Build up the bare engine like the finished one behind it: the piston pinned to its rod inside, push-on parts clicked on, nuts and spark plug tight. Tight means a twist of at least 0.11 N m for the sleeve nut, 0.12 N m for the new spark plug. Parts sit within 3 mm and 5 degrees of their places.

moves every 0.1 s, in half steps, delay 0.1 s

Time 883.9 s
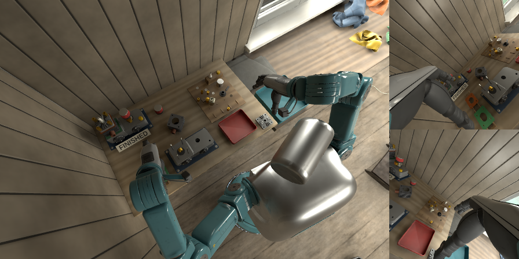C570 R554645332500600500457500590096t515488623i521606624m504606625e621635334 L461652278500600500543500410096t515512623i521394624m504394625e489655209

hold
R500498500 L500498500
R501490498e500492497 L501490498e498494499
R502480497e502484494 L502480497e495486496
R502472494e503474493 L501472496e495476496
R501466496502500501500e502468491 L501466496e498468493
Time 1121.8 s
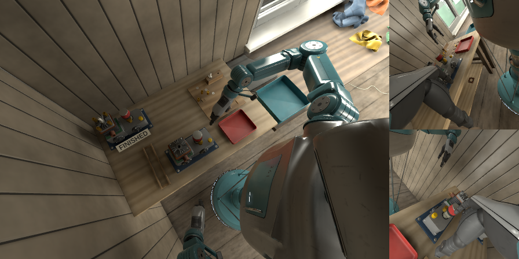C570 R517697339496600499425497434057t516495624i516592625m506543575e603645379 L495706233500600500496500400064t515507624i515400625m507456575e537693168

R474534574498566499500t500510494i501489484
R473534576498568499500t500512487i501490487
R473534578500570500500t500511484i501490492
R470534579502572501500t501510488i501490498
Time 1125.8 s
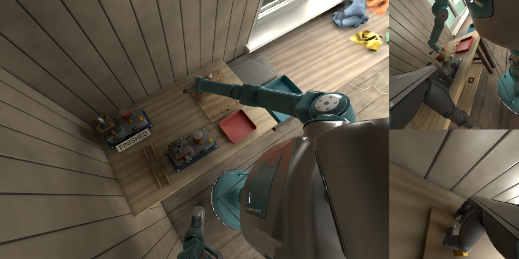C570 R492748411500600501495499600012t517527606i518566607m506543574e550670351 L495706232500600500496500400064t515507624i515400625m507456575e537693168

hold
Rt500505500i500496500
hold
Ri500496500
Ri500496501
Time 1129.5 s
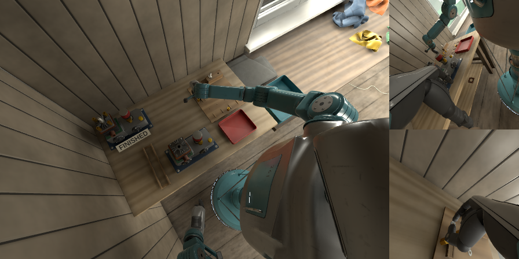C570 R487732389500600501471499596003t518533607i518559608m506544565e568678354 L495706233500600500496500400064t515507624i515400625m507456575e537693168

R480452400498468499500
R479452398500468500500
R479452398500468500500
R480452400498468499500
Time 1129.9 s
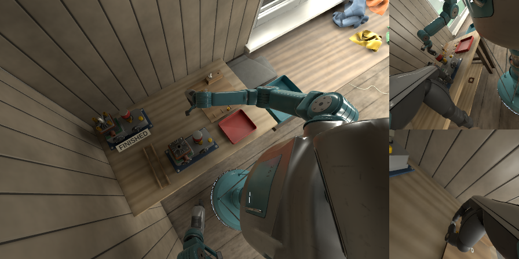C570 R483722368499600502449498586003t518533607i518559608m506544565e570679353 L495706233500600500496500400064t515507624i515400625m507456575e537693168

R480450400498468499500e478496493
R480452400498468499500e472496490
R479452401500468500500e466496485
R480452400498468499500
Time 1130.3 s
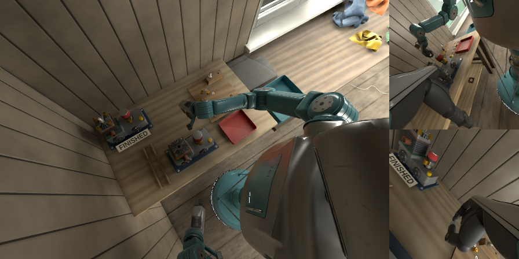C570 R479712347499600501431499572003t518533607i518559608m506544565e565679351 L495706233500600500496500400064t515507624i515400625m507456575e537693168

R480450400497468500500
R480452400500468500500
R480452400500468500500
R478450400500468500500
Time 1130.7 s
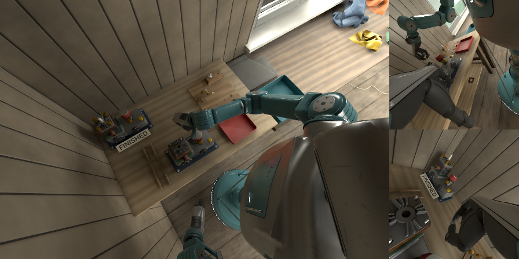C570 R475702326499600501416499554003t518533607i518559608m506544565e557678346 L495706233500600500496500400064t515507624i515400625m507456575e537693168

R479452401498468499500
R481458403498468499500e448478469
R483482409500470500500e458474482
R484510423500474500500e472482488
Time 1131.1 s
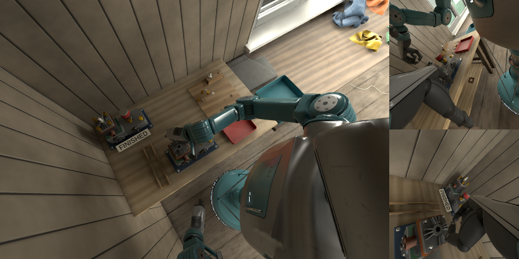C570 R471692305499600501406499533003t518533607i518559608m506544565e546675339 L495706233500600500496500400064t515507624i515400625m507456575e537693168

R491532454497484500500e495500491
R497540482t499503498i501496497e509512495
R500532497
R500518500
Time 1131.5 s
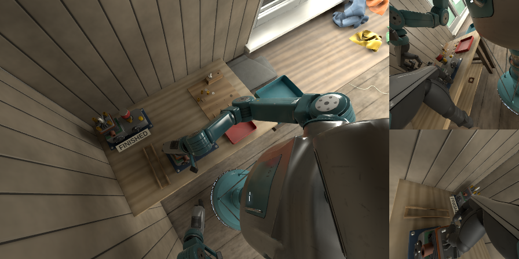C570 R469695294499600500402499521003t518533607i518559608m506544565e543674336 L495706232500600500496500400064t515507624i515400625m507456575e537693168

R500508500
hold
hold
hold
